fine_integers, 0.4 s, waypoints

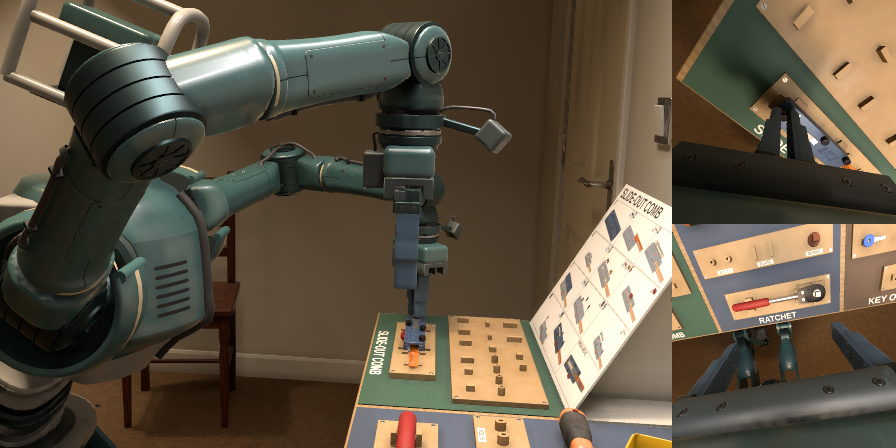R 414 -202 251, 0 0 -100, 0 -100 0, 110. L 445 346 45, 0 0 -100, 50 -87 0, 9. Base. Camera 403 -1007 432, -7 98 -18, 100 8 2
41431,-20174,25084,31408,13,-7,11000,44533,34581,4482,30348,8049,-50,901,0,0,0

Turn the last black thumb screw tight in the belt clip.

41433,-20170,25091,31409,10,-8,11000,44526,34567,4479,30953,-5351,24,0,-2,-4,0
